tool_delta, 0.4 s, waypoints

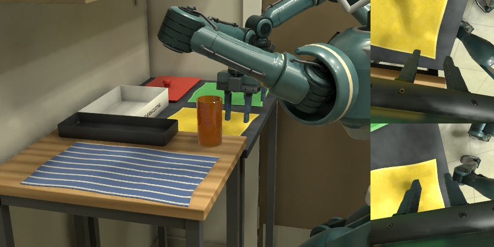R 196 479 1600, -4 100 1, 93 4 -37, 41. L 127 483 1420, -6 100 -8, 93 3 -37, 41. Base. Camera 547, -1 33 94, 100 3 0

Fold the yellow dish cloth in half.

R491499553500500499500 L498501544500500499500
